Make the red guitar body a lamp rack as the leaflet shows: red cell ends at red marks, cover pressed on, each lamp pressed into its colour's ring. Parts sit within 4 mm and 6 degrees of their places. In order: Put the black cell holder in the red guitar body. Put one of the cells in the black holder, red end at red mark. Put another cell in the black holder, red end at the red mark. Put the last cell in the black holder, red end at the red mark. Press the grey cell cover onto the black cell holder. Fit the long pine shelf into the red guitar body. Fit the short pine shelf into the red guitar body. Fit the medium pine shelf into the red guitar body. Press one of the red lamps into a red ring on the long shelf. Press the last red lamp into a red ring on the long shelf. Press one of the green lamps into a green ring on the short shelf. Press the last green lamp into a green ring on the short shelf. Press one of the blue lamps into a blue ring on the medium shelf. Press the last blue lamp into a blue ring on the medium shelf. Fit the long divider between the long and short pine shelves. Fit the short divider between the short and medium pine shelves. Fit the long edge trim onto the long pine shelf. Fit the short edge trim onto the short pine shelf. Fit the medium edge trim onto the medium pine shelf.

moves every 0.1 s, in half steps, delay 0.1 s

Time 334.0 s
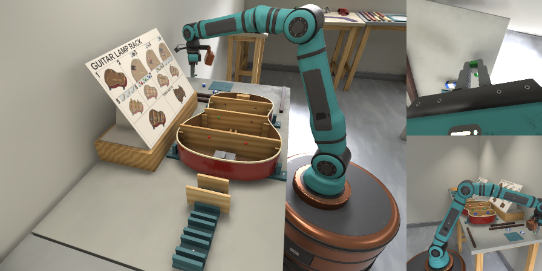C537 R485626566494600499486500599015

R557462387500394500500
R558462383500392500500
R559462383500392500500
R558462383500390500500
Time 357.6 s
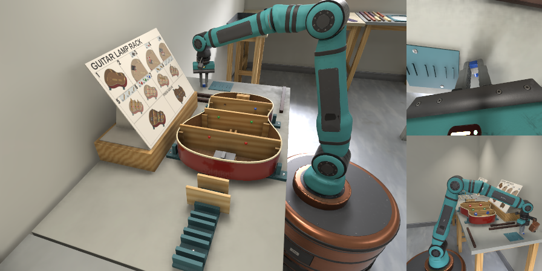C537 R501634547500600499400500495016

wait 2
R500472496500498500500
R502448492500492500500
R510434472500472500500
R519440449500448500500
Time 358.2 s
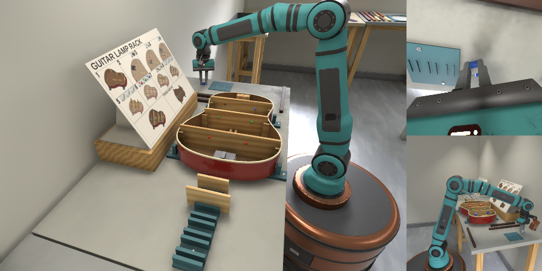C537 R501629547500600499400500492015

R526446424500422500500
R532444406500406500500
R534444398500394500500
R538442394500392500500
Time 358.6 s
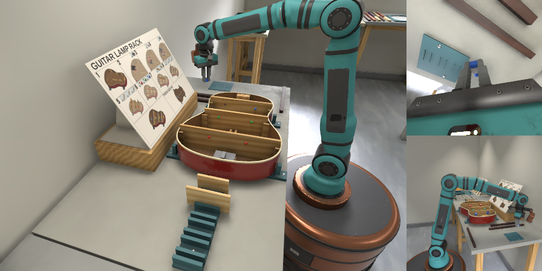C537 R505620535500600500413500450015

R537442394500390500500
R536442393500390500500
R535442394499390498500
R537442393497390499500
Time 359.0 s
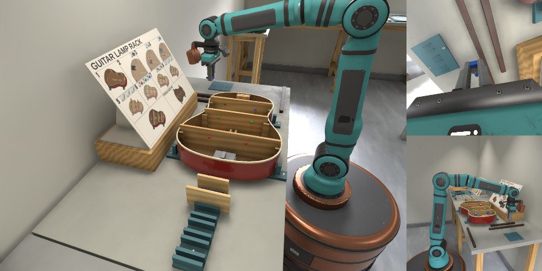C537 R511611517500600501461501408015

R537442395497390499500
R536442393498390500500
R537442394500390500500
R534442394500390500500
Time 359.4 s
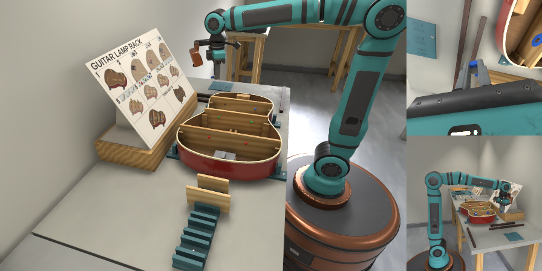C537 R516601500500600500525500403015

R536442394498390499500
R535446396498392499500
R533464404498400499500
R528490416499412499500
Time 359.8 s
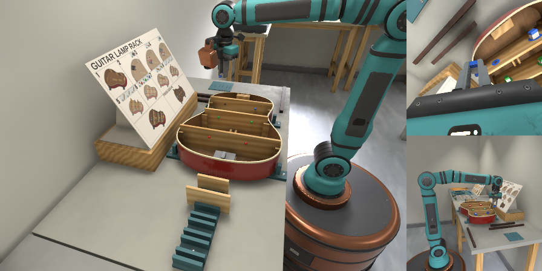C537 R522592482500600501578501437015

R521534439499438498500
R514576461497462499500
R508604482498482501500
R504612492
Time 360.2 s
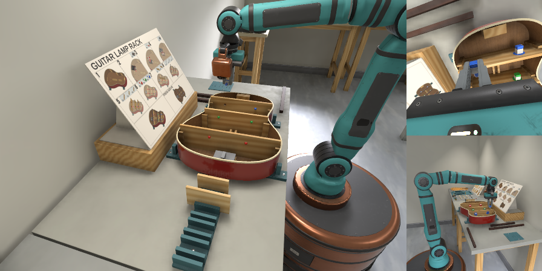C537 R525599472501600501595500468015

R501596497
R502572499
R502540499
hold
